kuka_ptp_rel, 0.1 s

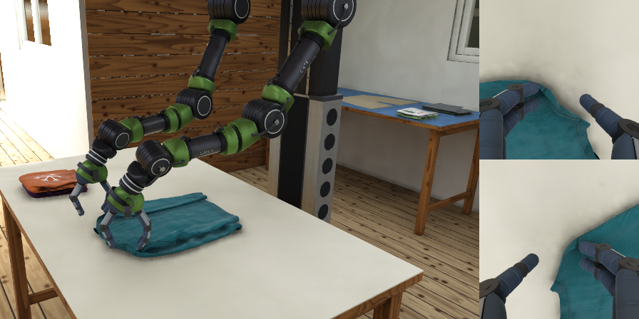R joints -10 23 65 -16 -49 -155, 673 -142 50, 3 0 -100, -99 15 -3, 53, tips 0 -36 145, 12 34 146, -12 34 147. L joints -8 29 56 19 -47 149, 697 107 50, 3 1 -100, 86 -51 2, 53, tips 0 36 146, 12 -35 147, -12 -34 147. Torso joints 711. Base. Camera 1194 1069 609, -65 -70 -30, -74 67 3

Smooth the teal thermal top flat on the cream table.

R: PTP_REL {A1 -0.05, A2 -0.21, A3 0.96, A4 -0.51, A5 -0.68, A6 0.69}
R: GRIP(52.8)
L: PTP_REL {A1 0.13, A2 -0.39, A3 1.28, A4 0.22, A5 -0.74, A6 -0.56}
L: GRIP(53.9)
